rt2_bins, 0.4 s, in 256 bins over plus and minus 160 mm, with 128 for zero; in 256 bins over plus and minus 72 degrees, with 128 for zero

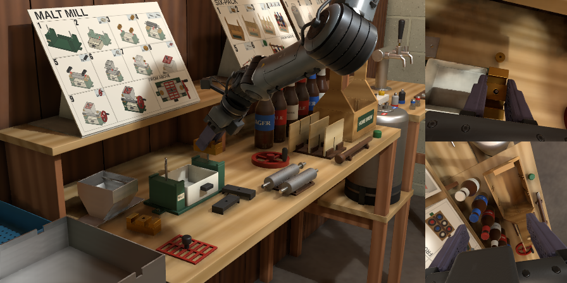R 396 -419 1174, 2 2 -100, -98 22 -2, 94. L 432 309 923, 61 0 -79, 1 -100 1, 30. Base. Camera -347 1329 1332, 57 -76 -30, -80 -60 0

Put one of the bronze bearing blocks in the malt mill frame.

0 128 128 128 128 128 128 0 128 128 110 128 128 128 254 128 128 128
